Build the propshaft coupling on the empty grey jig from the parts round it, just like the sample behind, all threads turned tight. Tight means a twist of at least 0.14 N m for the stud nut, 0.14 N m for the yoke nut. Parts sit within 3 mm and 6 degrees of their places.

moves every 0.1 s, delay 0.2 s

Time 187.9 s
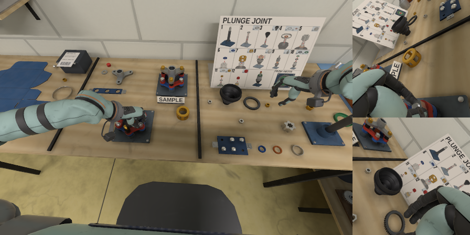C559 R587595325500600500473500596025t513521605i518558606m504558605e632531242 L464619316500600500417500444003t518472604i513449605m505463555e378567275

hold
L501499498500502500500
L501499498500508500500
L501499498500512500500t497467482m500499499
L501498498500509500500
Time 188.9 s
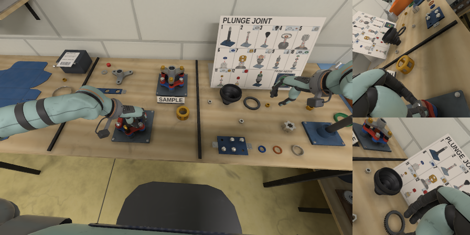C559 R587595325500600500473500596025t513521605i518558606m504558605e632531242 L464619316500600500410500456003t519471604i513449605m505462552e378566275

Lt500501500i499499500
L500497499500501501500t501501500
Lt501501499i498499499
Lt500502499i499499499
Lt497507500i499494500m500501504
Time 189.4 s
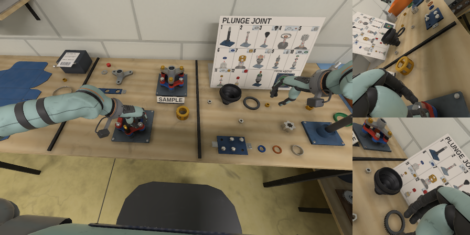C559 R587595325500600500473500596025t513521605i518558606m504558605e631531243 L464618316500600500410500457007t519474604i513446605m505462552e377565276

Lt495506500m500501505
L500499498t495504501i500497501
L500496499i500499500m500500503
L501487500500499500500t498501500m500500502
L507479506500496499500m500500502
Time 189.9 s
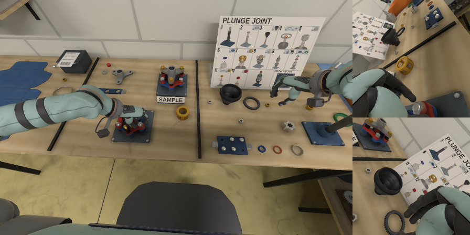C559 R587595325500600500473500596025t513521605i518558606m504558605e631531243 L465618316500600500410500457016t514480605i513441606m505463557e378565276

L521477520500490498500m500500502
L536482529500483497500m500500502
L545493524500477497500m500500502
L550502516500474496500m500500502
L551505514501473496500e552533528
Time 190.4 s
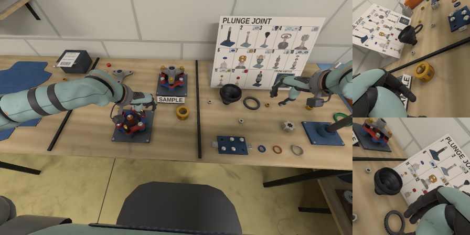C559 R587595325500600500473500596025t513521605i518558606m504558605e631531243 L479610326503600499423502437016t513481604i513441605m505463560e389568289

L550507517501472496500m500500502
L550507521500473495500
L551507524499473495500
L552508525499473495500
L552508525499473495500
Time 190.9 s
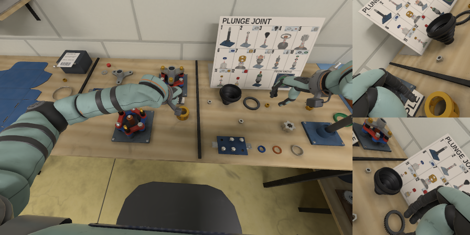C558 R587596325500600500473500596025t513521605i518558606m504558605e631531243 L507614337511599501464505407016t513481604i513441605m505463562e420582302

L551508524498473495500
L548509522498475495500
L541514519498478496500e561492496
L531518515499483497500
L516518508500491498500
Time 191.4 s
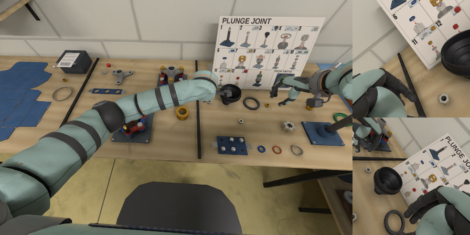C559 R586596325500600500473500596025t513521605i518558606m504558605e631531242 L534620349518598502510500401016t513481604i513441605m505463562e456583302

L504515502501497499500
L499508499
hold
hold
hold
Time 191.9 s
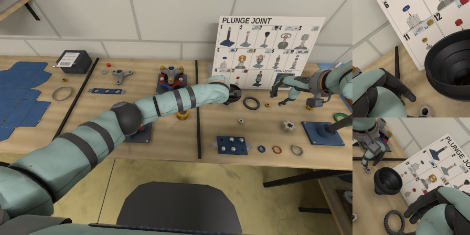C559 R586595325500600500473500596025t513521605i518558606m504558605e631531242 L538627352519598504519500402016t513481604i513441605m505463562e464583300

L501503501500505500500
L502507502500510500500
L501511501500509499500
L500513500500505499500
L499508499
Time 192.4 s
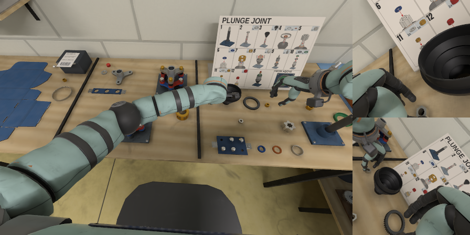C559 R586595325500600500473500596025t513521605i518558606m504558605e631531242 L539631353519598502508500400016t513481604i513441605m505463562e463583300

L499501499
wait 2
Lt500496500i500504500
hold
Li500504500
Lt499496500i500505500
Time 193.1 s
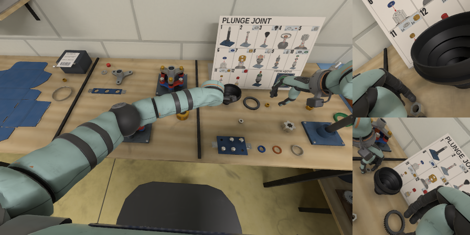C559 R586595325500600500473500596025t513521605i518558606m504558605e631531242 L539633353520598501507500400014t513479604i513442605m505463562e463584300

hold
Lt499497500i500505500
Lt500497500i501505500
Lt500499499i500502499
Lt501494499i501506498m500500498
